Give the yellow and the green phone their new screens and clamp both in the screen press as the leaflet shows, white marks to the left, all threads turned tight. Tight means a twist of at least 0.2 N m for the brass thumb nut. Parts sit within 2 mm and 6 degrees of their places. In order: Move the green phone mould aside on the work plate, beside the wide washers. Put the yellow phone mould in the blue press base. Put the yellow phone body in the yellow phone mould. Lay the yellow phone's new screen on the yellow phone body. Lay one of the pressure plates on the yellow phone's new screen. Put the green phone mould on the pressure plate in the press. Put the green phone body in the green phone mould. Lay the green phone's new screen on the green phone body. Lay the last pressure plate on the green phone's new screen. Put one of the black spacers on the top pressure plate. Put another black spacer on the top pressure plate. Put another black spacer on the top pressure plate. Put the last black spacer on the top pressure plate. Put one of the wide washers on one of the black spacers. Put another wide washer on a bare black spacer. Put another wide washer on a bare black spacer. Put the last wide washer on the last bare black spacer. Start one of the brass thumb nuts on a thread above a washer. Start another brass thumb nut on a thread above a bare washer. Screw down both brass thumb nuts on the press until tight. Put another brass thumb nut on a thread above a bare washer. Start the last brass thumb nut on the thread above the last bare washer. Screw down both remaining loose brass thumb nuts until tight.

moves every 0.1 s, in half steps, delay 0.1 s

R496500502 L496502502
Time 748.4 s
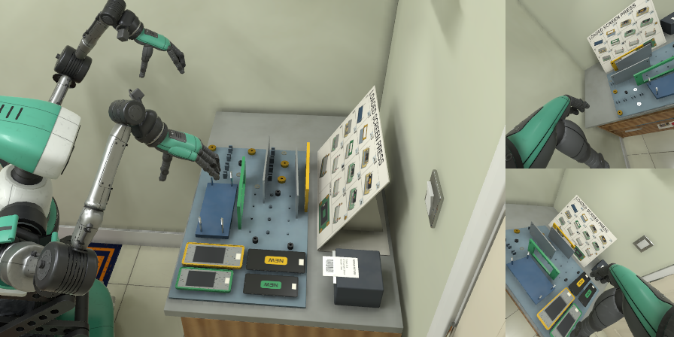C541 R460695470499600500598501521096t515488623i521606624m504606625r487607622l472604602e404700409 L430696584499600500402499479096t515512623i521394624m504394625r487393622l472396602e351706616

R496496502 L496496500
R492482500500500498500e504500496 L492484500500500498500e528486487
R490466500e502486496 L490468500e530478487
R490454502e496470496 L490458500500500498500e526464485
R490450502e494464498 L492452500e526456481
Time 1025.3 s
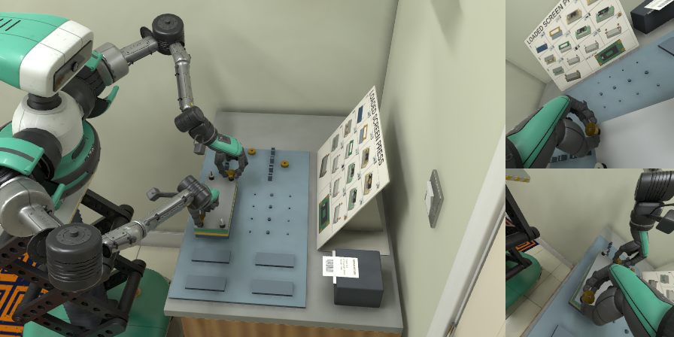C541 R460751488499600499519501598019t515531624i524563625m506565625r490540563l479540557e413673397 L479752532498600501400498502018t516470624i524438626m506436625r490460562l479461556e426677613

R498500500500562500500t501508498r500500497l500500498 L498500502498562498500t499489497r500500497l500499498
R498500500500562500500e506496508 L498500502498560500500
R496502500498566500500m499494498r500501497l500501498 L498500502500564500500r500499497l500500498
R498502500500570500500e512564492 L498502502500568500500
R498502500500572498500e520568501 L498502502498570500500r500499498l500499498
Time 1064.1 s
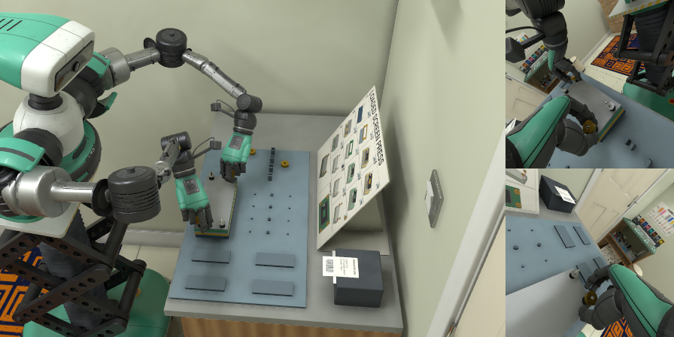C541 R461754489499600501542502409034t515522624i523571625m506571625r490540566l479539560e435675434 L480755533498600499547502588008t516466624i524442626m505445624r490459557l479459551e430689610

L494494500502582500500
L494492500502582498500t500482494i497513495m500503498
L492494502502582498500e544502419
L494494504502582498500t504483494i497514494m500502499e538496421
L494492504502582498500
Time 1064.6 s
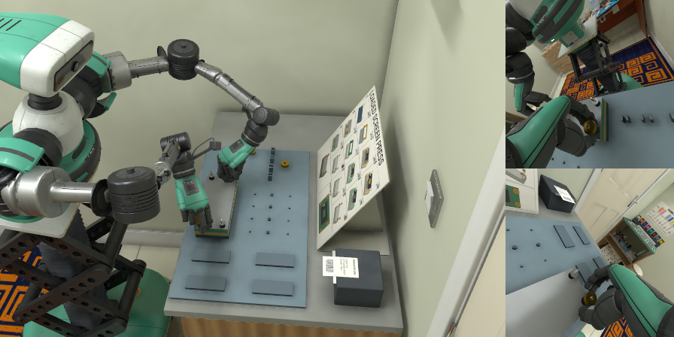C541 R461754488498600501542502409034t515522624i523571625m506571625r490540566l479539560e435675433 L480755532498600499594502533007t511466623i524441626m506447623r490457556l478458551e441690594

L494494504502582500500
L494494502502582500500e522494433
L496494504502580498500t503482494
L496492504500558498500
hold
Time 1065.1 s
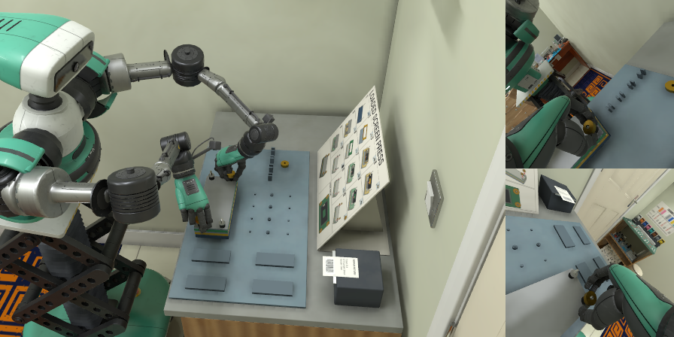C541 R460754488499600501542502409034t515522624i523571625m506571625r490540566l479539560e435675433 L479755532498600499592502462008t515466624i525442625m506444624r490457556l478458551e446688581

L496494502502506498500
hold
hold
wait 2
R494500502
hold
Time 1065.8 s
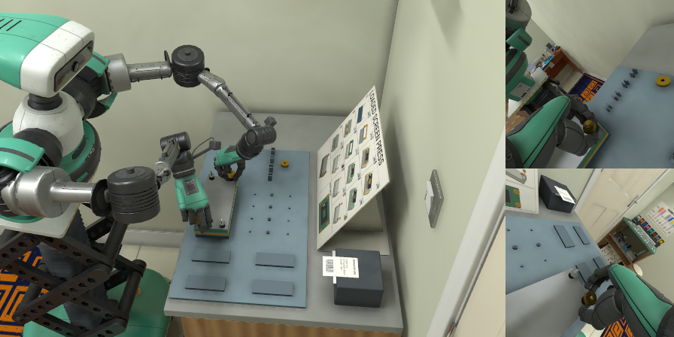C541 R460754489499600501542502409034t515522624i523571625m506571625r490540566l479539560e435675433 L479755532498600500590502456008t516466624i525442625m506444624r490457556l478458551e447688580

hold
R496488500t500498500i500502500m500502500 Lt499484494i497513495
R496478500t500493500i500508500m500508500 Lt499493498i499506498m500502499
R496466498500492500500t500487500i500513500m500513500 Lt500501500i500499500m500499500
R496462494500478500500 Lt500501500
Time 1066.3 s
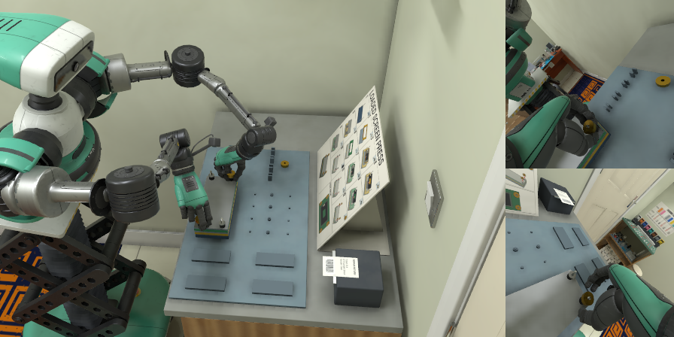C541 R460751489499600501542502409042t515519624i523576625m506576625r490540566l479539560e435674433 L479755532498600500590502456009t516467624i525441626m506444625r490457556l478458551e447688580

R500462488500460500500 L496494504t500501500i500499500m500498500
R503468480500444500500e475470449 Lt500501499i500499499m500499499
R507472470500436500500e464470431 Lt500502499i500497499m500498499
R509470466500434498500 Lt500509499i500489499m500489499r500502504l500501503
R509470464500434498500 Lt500510501i500488500m500487500r500501504
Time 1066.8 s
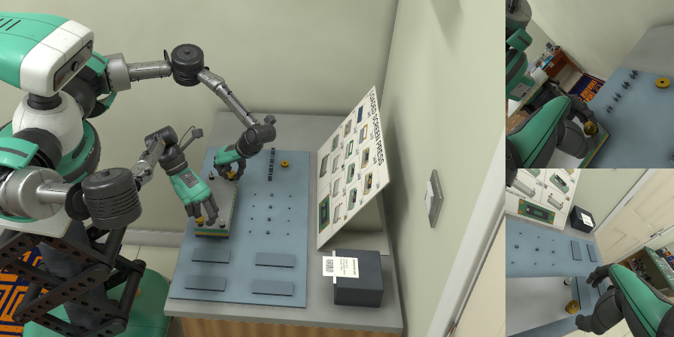C541 R462742483498600501578502437060t515509624i523584625m506584625r490540566l479539560e429666421 L479754533498600500590501456018t516471624i525438625m506438625r490457556l478458551e446687580

R509472462500434500500 Lt500506501i499492501m500488500r500502507l501502506
R509472462500434500500 Lt500500501i499499501m500497501l500501503
R509472460500434500500e428512420 Lm500502500r500500504
R509474460500434500500e426512430 Lr500500502l500500502
R509474462500434500500 L496500500r500500502
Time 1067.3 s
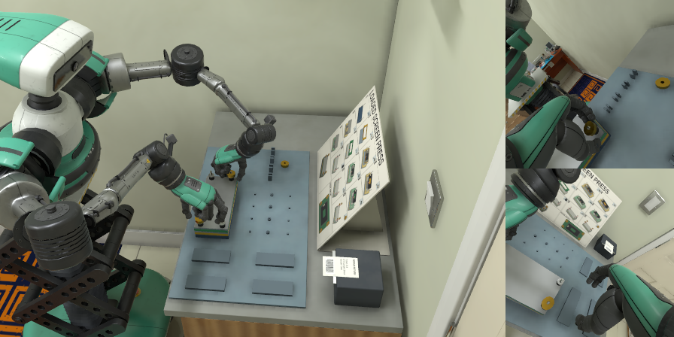C541 R466733472498600500600502499060t515509624i523584625m506584625r490540566l479539560e406666394 L479754532498600500590501456033t516478625i524429626m506429625r490459564l478460556e446687580

R509474462502434500500 L496490500
R511474462502434500500 L496478502500498500500r500500501l501500502
R509478466500434498500 L498468504500488500500e504482486
R507482472500436498500 L500466508500474500500e502474490
R503486480500446500500 L503474520500454500500e498486504
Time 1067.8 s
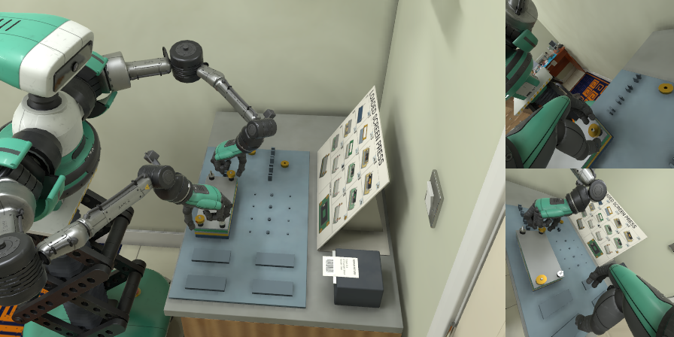C541 R469727464499600500586501551060t515509624i523584625m506584625r490540566l479539560e393671385 L479748533498600500592502462033t516477625i524429626m506429625r490459566l479461559e446684581

R502492488500460500500 L505486530500438500500e495504520
R500498496500478500500 L507494538500430500500e491512530
L509496542500428500500e487514534
L511496544500428500500e483512536
L511500548500430500500e479512539
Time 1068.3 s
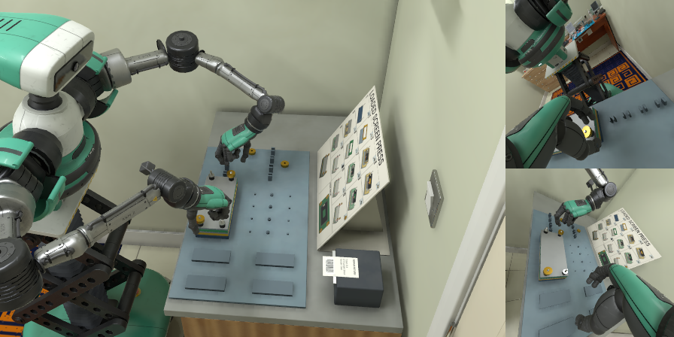C541 R470725461499600500571500570060t515509624i523584625m506584625r490540566l479539560e391673383 L483745542498600500596502526033t516477625i524429626m506429625r490459566l479461559e441682594

L511504548500430500500e477518541
L511504548500430498500
L511506550500430498500
L513506550500428500500
L511508548500428500500
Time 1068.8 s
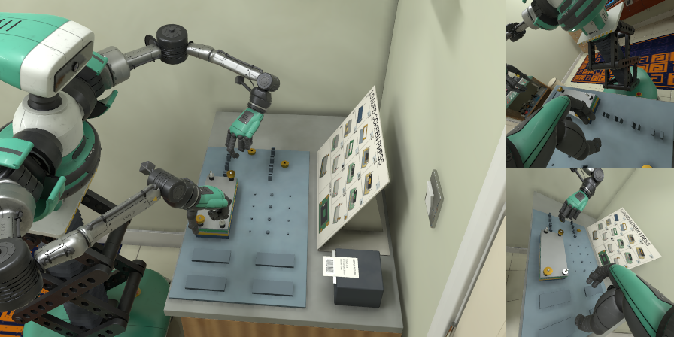C541 R470726461499600500571501570060t515509624i523584625m506584625r490540566l479539560e391673383 L487746554498600500565501576033t516477625i524429626m506429625r490459566l479461559e432685607

L511510548500430500500e465502533
L511514548500430498500
L513514548500430498500
L511520546500430500500
L511522542500428500500
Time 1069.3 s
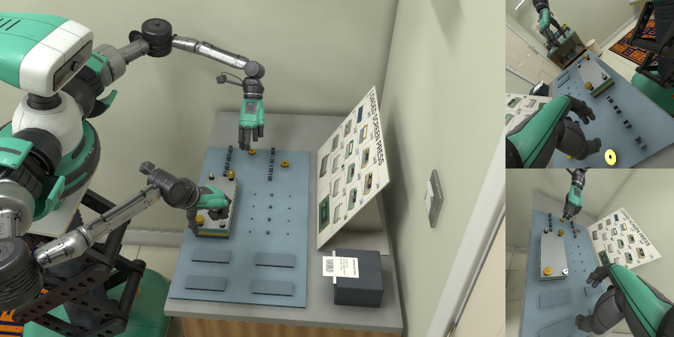C541 R470726461499600500571501570060t515509624i523584625m506584625r490540566l479539560e391673383 L491749566498600499505501600033t516477625i524429626m506429625r490459566l479461559e419686620

L509530538500428498500
L507534532502432498500
L503534522500444500500e488500506
L500530512500460500500
L500516506500478498500
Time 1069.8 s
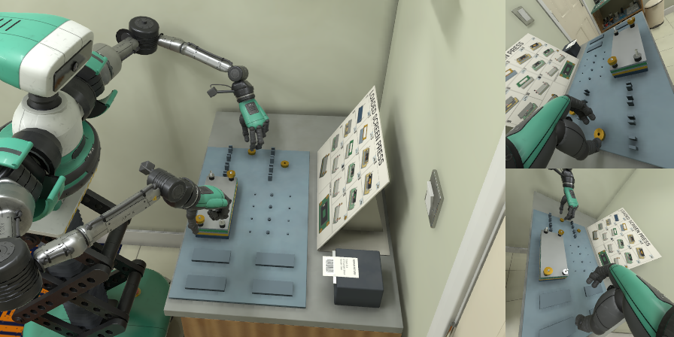C541 R470726461499600500571501570060t515509624i523584625m506584625r490540566l479539560e391673383 L494757575498600498449500586033t516477625i524429626m506429625r490459566l479461559e407687627

hold
hold
hold
L496502498
hold
hold
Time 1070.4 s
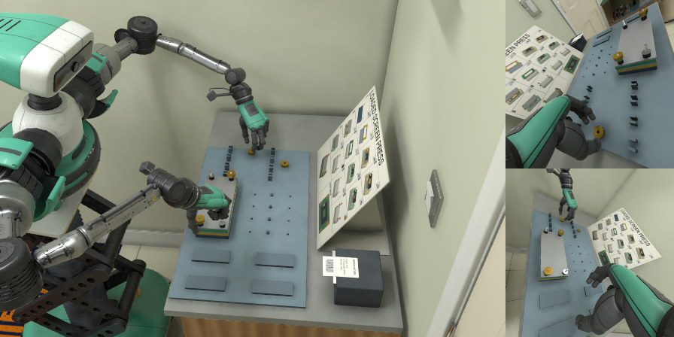C541 R470726461499600500571501570060t515509624i523584625m506584625r490540566l479539560e391673383 L494758575499600499443501582033t516477625i524429626m506429625r490459566l479461559e405687628

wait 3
L496500500
hold
hold
L494504500
L494510502
L496518502
L496522500
L496524500502500500500
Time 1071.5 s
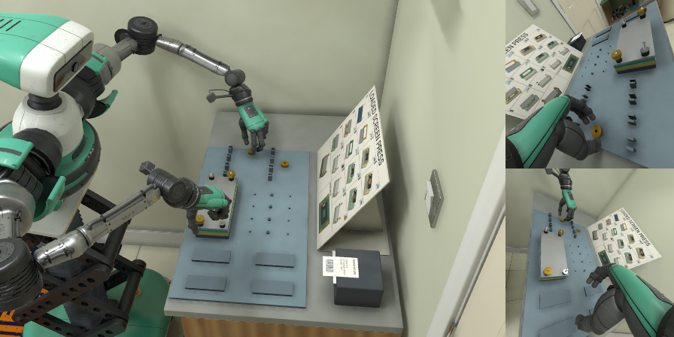C541 R470726461499600500571501570060t515509624i523584625m506584625r490540566l479539560e391673383 L494760575499600499444501583033t516477625i524429626m506429625r490459566l479461559e405688628

L496522500
L498516500
L498510500
hold
L496502500
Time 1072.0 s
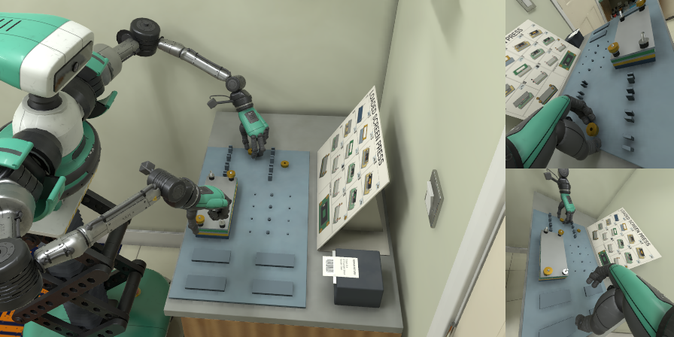C541 R470726461499600500571501570060t515509624i523584625m506584625r490540566l479539560e391673383 L494765575499600499444500583033t516477625i524429626m506429625r490459566l479461559e407689627

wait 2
Lt499494500i500506500m500504501
hold
Li500507500m500505500
Lt500495499i499508499m500506499
Lt500495499i499508499m500506499
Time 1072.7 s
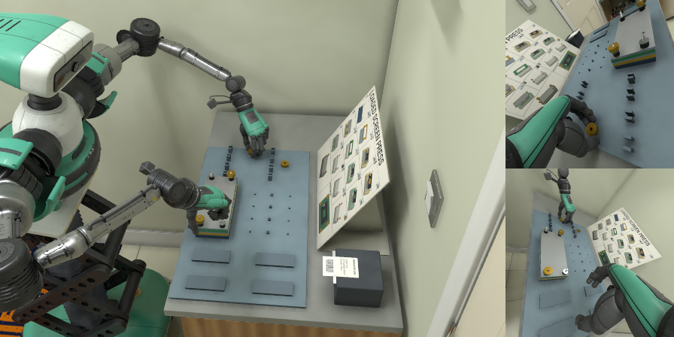C541 R470726461499600500571501570060t515509624i523584625m506584625r490540566l479539560e391673383 L494765575499600499444500583022t515472625i524435626m506434625r490459566l479461559e407689627

Lt501500500i499508499m500501500
Lt500498499i500503499m500501499
Lt501493498i499504498m500503498r500500499l500500499
Lt501487497i499505498m500505498r500500497l500500497
L496500502t501488497i499506498
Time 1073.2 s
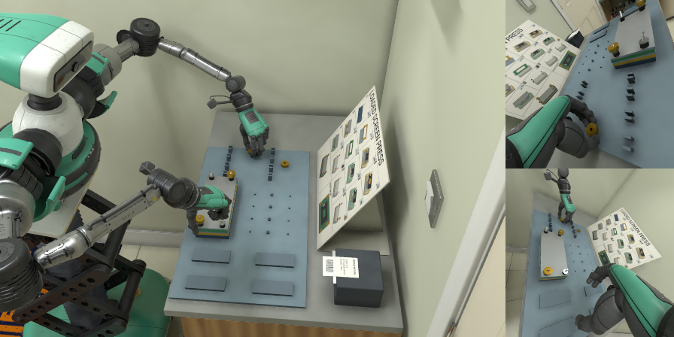C541 R470726461499600500571501570060t515509624i523584625m506584625r490540566l479539560e391673383 L494765575499600499444500583020t515471624i524437626m506436625r490459565l479461559e407689627

L496488500i499507498r500500497
L494472494t500492498i499506499r500500497l501499498
L491448472t500494499i499505499m500504499l501499498
L487434450i499504499r500500497l500499498
L482438426t500492498l500500498
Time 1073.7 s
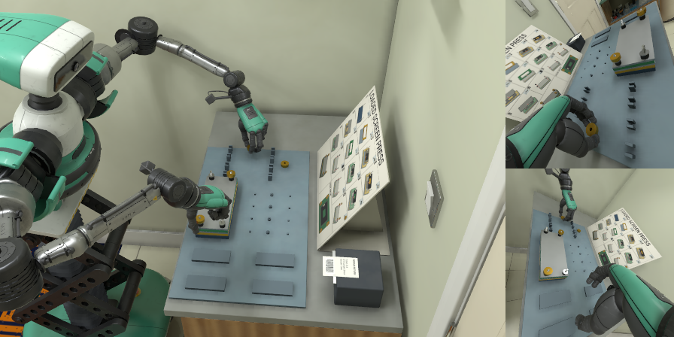C541 R470726461499600500571501570060t515509624i523584625m506584625r490540566l479539560e391673383 L493756570499600499444500583019t515471624i524438626m506436625r490459560l479459554e405687628

L478450411r500499497l500500498e536480483
L477460401e549476475
L475468399t501492498l500499498
L473476397r499499498
L473480395498500500500
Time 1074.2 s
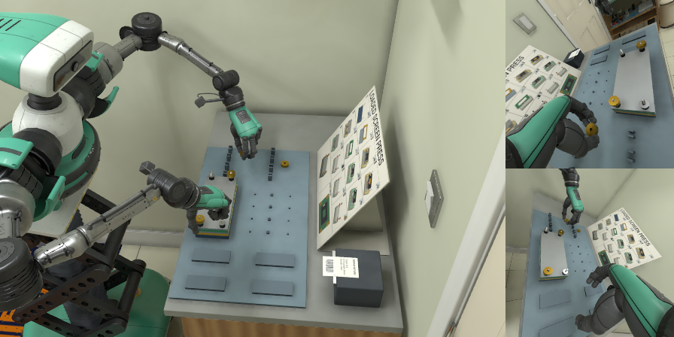C541 R470726461499600500571501570060t515509624i523584625m506584625r490540566l479539560e391673383 L488746547499600500444499583019t515471624i524438626m506436625r490459557l479459552e410683625

L475482395r500499499
L475484395e569478446
L473486395e570470436
L473490393
L473494393t501491498
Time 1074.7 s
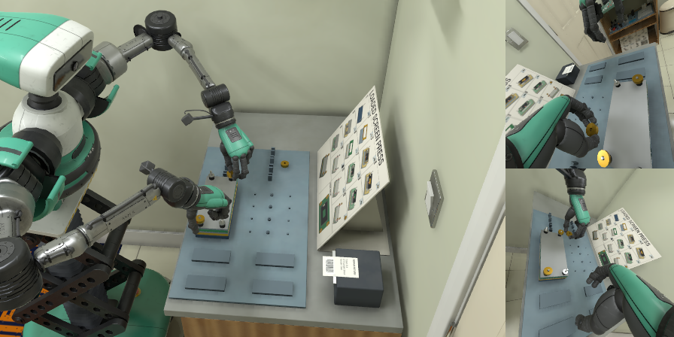C541 R470726461499600500571501570060t515509624i523584625m506584625r490540566l479539560e391673383 L481741516498600500444500583019t515471624i524438626m506436625r490458556l478459551e427676611

L473496395t501492498
L473498395t501491497m500505498e560490414
L475500397t501489497i499505498e554490411
L480504417r499499499
L482508440
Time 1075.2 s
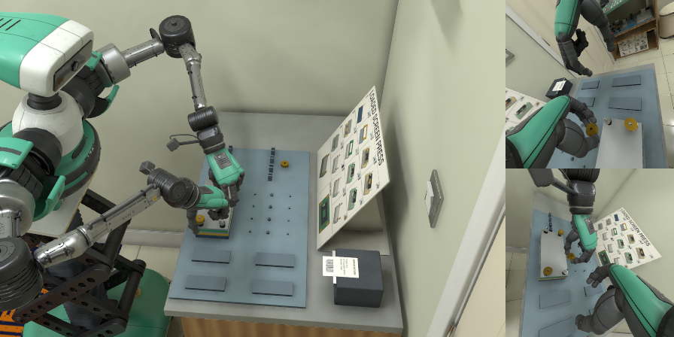C541 R470725461499600500571501570060t515509624i523584625m506584625r490540566l479539560e391673383 L475741491498600500444499583019t515470624i524438625m506436625r490458556l478459551e439672595

L489506470
Lt501493498i499503499m500504498
hold
L496502502
Lt500492498
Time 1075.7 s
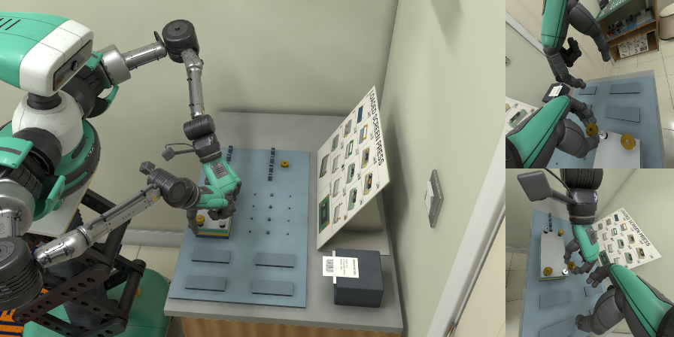C541 R470726461499600500571501570060t515509624i523584625m506584625r490540566l479539560e391673383 L474742486498600499444500583019t515471624i524437625m506436625r490457556l478458551e442672588

hold
hold
hold
L496506502
L496512502
L498520500
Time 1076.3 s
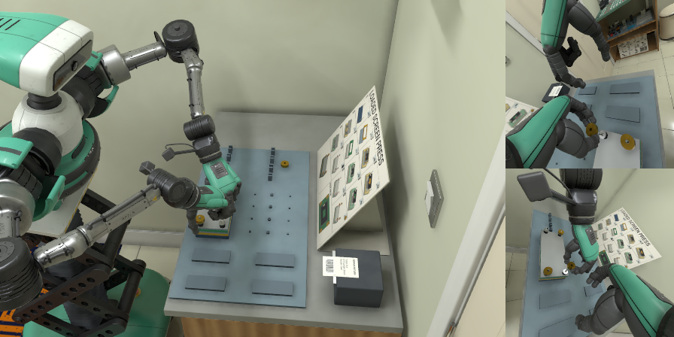C541 R470726461499600500571501570060t515509624i523584625m506584625r490540566l479539560e391673383 L474742486498600499444500583019t515471624i524437625m506436625r490457556l478458551e442673588

L498522500
L496522500
L496520502
L496518502
L496518500
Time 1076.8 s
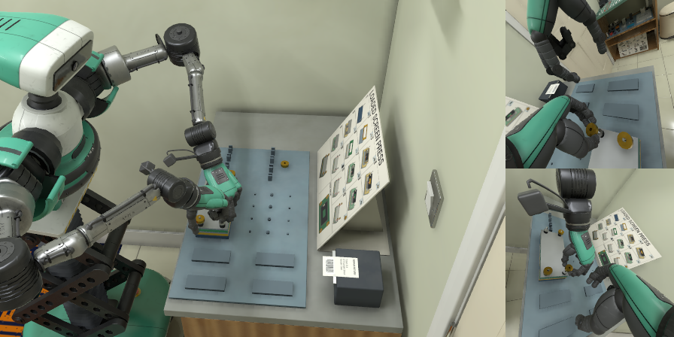C541 R470726461499600500571501570060t515509624i523584625m506584625r490540566l479539560e391673383 L474747486498600499444500583019t515471624i524437625m506436625r490457556l478458551e443675588

L496518500
L496516500e506504488
Le506500486
hold
Lt500490498
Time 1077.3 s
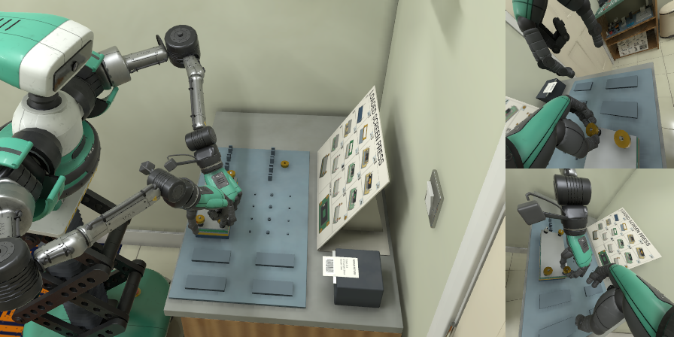C541 R470726461499600500571501570060t515509624i523584625m506584625r490540566l479539560e391673383 L474750486498600499444500583019t515471624i523437625m506436625r490457556l478458551e443676587

Lt500492498
Li500503500
hold
Lm499503499
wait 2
Rt500507500i500494500m500494500 Lt500496499i500501499m500502499
Rt500513500i500488500m500489500 L498502500502500500500t500501500i499500500m501500500
Ri500488500m500488500 Li500499500m501499500
Rt500505500i500498500m500498500r500500499l500500499 L498502502500500500500t500502500i500498500m500498500
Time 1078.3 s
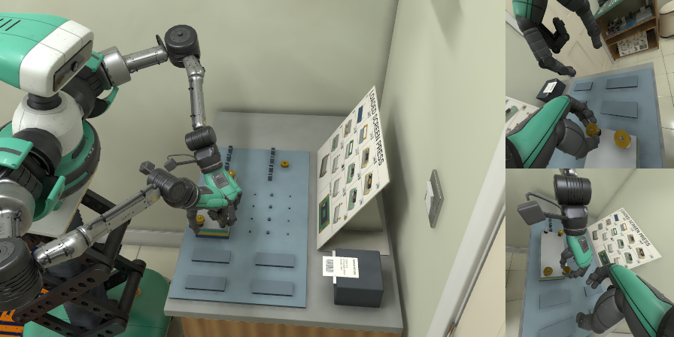C541 R470726461499600500571501570049t515515624i523578625m506579625r490540566l479539560e391673383 L474750486498600500444499583020t515472624i524437626m506436625r490457556l478458551e443676587

R496502500t500499500i500499500m500499500r499500500l501500500 L500492506t500502500i500498500m500497500
R496502500500498500500t500499500m500499500l501500500 L504482516t500503500i500497500m500497500
R496502502500486500500t500507499i500495500m500494499r500501499l500500499 L519476542500502500500t500503500i500493500m500496500r500501504l500501502
R498502506500470500500t500501500i500499500m500498500r500501500l499500500 L536480567500504500500i500494499l501502505
R500506514500452500500t500503500i500499500m500498500l500499500 L548492585i500496499r500502507l500501504
